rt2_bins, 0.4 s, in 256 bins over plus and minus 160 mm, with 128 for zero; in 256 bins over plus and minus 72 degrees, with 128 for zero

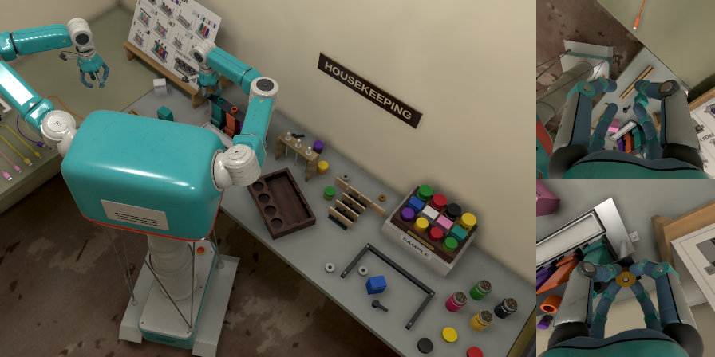R 530 -40 142, 5 -1 -100, 98 -17 5, 19, tips 0 -15 120, 16 0 120, 0 17 121, -16 0 121. L 370 321 271, -1 -1 -100, 60 80 -1, 35, tips 0 24 123, 24 0 123, 0 -24 123, -24 0 123. Base. Camera -757 -468 1545, 55 8 -83, 19 -98 4

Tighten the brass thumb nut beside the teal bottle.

0 128 128 128 133 129 47 247 128 128 128 128 128 128 128 128 128 128 128 128 128 128 128 128 128 128 185 128 128 128 128 128 128 128 128 128 128 128 128 128 128 128
